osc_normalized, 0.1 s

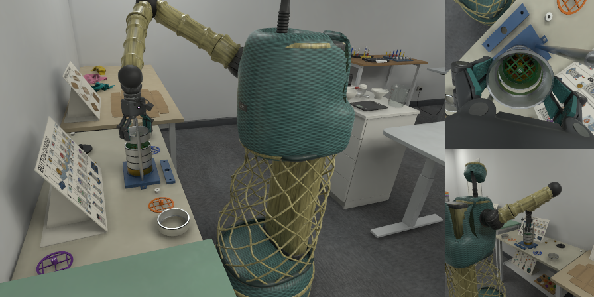R 597 -155 188, -1 1 -100, 89 45 -1, 102. Base. Camera 812 995 698, -42 -79 -45, -89 45 4

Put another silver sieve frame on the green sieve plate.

[0.002, 0.000, -0.043, 0.000, 0.000, 0.000, -0.65, 0.000, 0.000, 0.000]
